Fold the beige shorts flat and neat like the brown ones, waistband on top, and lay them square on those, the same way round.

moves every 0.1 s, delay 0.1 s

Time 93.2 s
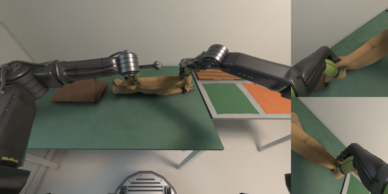C548 R545595373497599515478485596000t515532624i521548625m502546625r487548622l472549610e610553289 L483596363498599516510516402000t516469624i521453625m503455624r487453622l472451609e412553308 E500548

R496477507503503500500 L496477511503501500500
R497477507503503500500 L496477511503501500500
R497476507503503501500 L496477511503500501500
R497477506503503501500 L497477510503500501500
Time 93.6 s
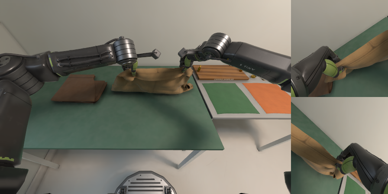C548 R544585376497598519482480596000t515532624i521548625m502546625r487547622l472549610e608550291 L482586368498598520509520402000t516469624i521452625m503455624r487453622l472451609e412548308 E500548

R497477506504502500500 L497477509504501500500
R497477506504502500500 L497477509505501500500
R497477506504502500500 L497477510505501500500
R497477506505502500500 L497477510504501500500e500489498
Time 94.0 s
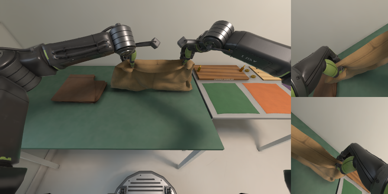C548 R543576380497597525486475596000t515533624i521548625m502547625r487547622l472549610e605546293 L481576373497597526507526404000t516469624i521452625m503455624r487453622l472451609e412544308 E500548

R498477506505502500500 L496476509504501500500
R498477506504502500500 L497476509504501500500
R497476506504502500500 L497476509504501500500
R497476506504502500500 L497477509505501500500
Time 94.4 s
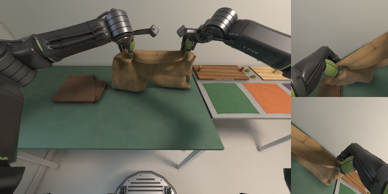C548 R542566383498595531489469594000t515533624i521548625m502547625r487547622l472549610e603543294 L480566378498595531506531405000t516469624i521452625m503455625r487453622l472451609e413540307 E500548

R497476506504502500500 L497477509505501500500
R497477506505502500500 L497477509504501500500
R498477506505502501500 L497476509504501500500
R498476506504502501500 L497476509504501500500
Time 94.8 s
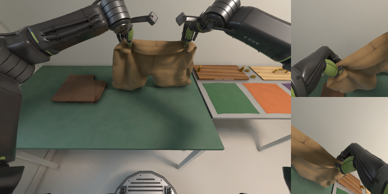C548 R542556387498593537492463593000t515533624i521548625m502547625r487547622l472549610e601540296 L479557383498593537504537407000t516469624i521452625m503455625r487453622l472451609e414537306 E500548

R497476506504502500500 L497477508505501500500e502490498
R497477507505502500500 L497477508505501500500
R497476507505502500500 L497476509504501500500
R498477506504502500500 L498476509504502500500
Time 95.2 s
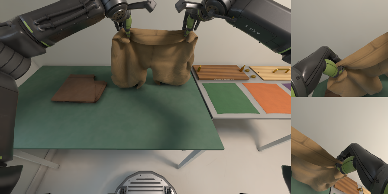C548 R541546391499590543495457590000t515533624i521548625m502547625r487547622l472549610e598536297 L478547388498590543503543410000t516469624i521452625m503455625r487453622l472451609e415533306 E500548

R498477506504502500500 L497476509505501500500
R497476506504502500500 L497477508505501500500
R498476506505502500500 L497477508504501500500
R498478505505502500500 L497478507504501500500i498518491
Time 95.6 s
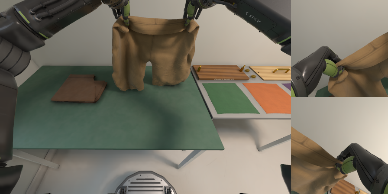C548 R540536394500588548498452588000t515533624i521548625m502547626r487547622l472549610e594533299 L477537393499587549501549413000t516469624i521452625m503455625r487453622l472451609e416530306 E500548

R498481505504502501500 L498481506504501500500
R498485503 L499485504
R499488502502501500500 L499488503502500500500t502472488
L499493501
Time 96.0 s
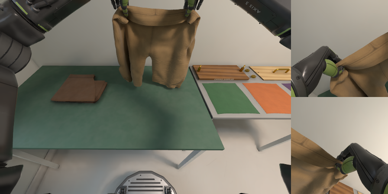C548 R539529397500585552500448585000t515533624i521548625m502547626r487547622l472549610e590530299 L477530396500585552500552415000t517469624i521452625m503455625r487453622l472451609e419528305 E500548

hold
hold
hold
hold
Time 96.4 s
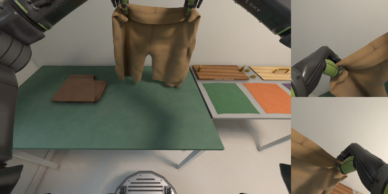C548 R539528397501585553500447585000t515533624i521548625m502547626r487547622l472549610e590529300 L477529397499585553500553415000t517468624i521452625m503455625r487453622l472451609e419528305 E500548

R500498498 L499499498
hold
hold
hold
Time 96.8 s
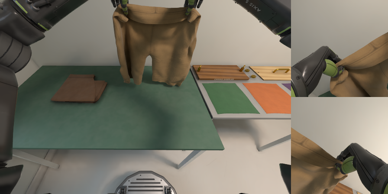C548 R539528397501585553500447585000t515533624i521548625m502547626r487547622l472549610e590529300 L477529397499585553500553415000t517468624i521452625m503455625r487453622l472451609e419528305 E500548

hold
hold
hold
hold
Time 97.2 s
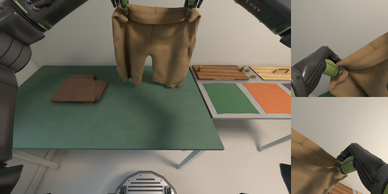C548 R539528397501585553500447585000t515533624i521548625m502547626r487547622l472549610e590529300 L477529397499585553500553415000t517468624i521452625m503455625r487453622l472451609e419528305 E500548

hold
hold
hold
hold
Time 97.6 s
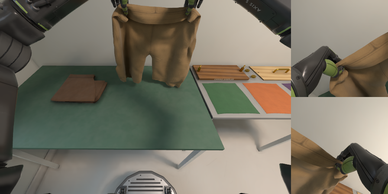C548 R539528397501585553500447585000t515533624i521548625m502547626r487547622l472549610e590529300 L477529397499585553500553415000t517468624i521452625m503455625r487453622l472451609e419528305 E500548

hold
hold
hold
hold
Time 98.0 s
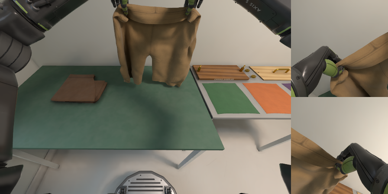C548 R539528397501585553500447585000t515533624i521548625m502547626r487547622l472549610e590529300 L477529397499585553500553415000t517468624i521452625m503455625r487453622l472451609e419528305 E500548

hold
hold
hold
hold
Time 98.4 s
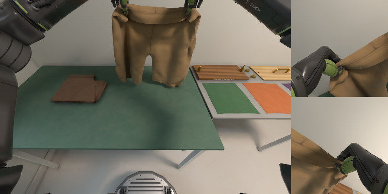C548 R539528397501585553500447585000t515533624i521548625m502547626r487547622l472549610e590529300 L477529397499585553500553415000t517468624i521452625m503455625r487453622l472451609e419528305 E500548

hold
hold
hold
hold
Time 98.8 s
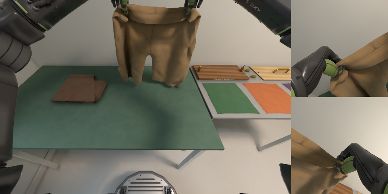C548 R539528397501585553500447585000t515533624i521548625m502547626r487547622l472549610e590529300 L477529397499585553500553415000t517468624i521452625m503455625r487453622l472451609e419528305 E500548

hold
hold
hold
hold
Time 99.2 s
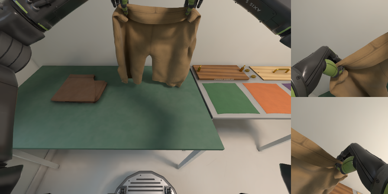C548 R539528397501585553500447585000t515533624i521548625m502547626r487547622l472549610e590529300 L477529397499585553500553415000t517468624i521452625m503455625r487453622l472451609e419528305 E500548

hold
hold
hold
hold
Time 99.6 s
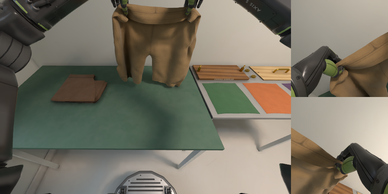C548 R539528397501585553500447585000t515533624i521548625m502547626r487547622l472549610e590529300 L477529397499585553500553415000t517468624i521452625m503455625r487453622l472451609e419528305 E500548

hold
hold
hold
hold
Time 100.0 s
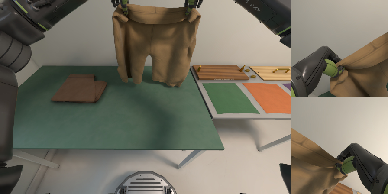C548 R539528397501585553500447585000t515533624i521548625m502547626r487547622l472549610e590529300 L477529397499585553500553415000t517468624i521452625m503455625r487453622l472451609e419528305 E500548

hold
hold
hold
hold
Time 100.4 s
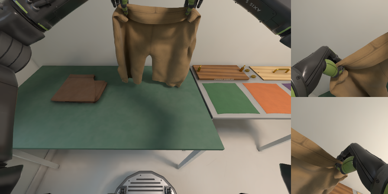C548 R539528397501585553500447585000t515533624i521548625m502547626r487547622l472549610e590529300 L477529397499585553500553415000t517468624i521452625m503455625r487453622l472451609e419528305 E500548

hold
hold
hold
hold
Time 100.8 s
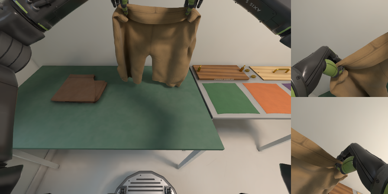C548 R539528397501585553500447585000t515533624i521548625m502547626r487547622l472549610e590529300 L477529397499585553500553415000t517468624i521452625m503455625r487453622l472451609e419528305 E500548

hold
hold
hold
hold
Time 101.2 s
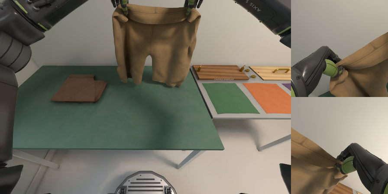C548 R539528397501585553500447585000t515533624i521548625m502547626r487547622l472549610e590529300 L477529397499585553500553415000t517468624i521452625m503455625r487453622l472451609e419528305 E500548

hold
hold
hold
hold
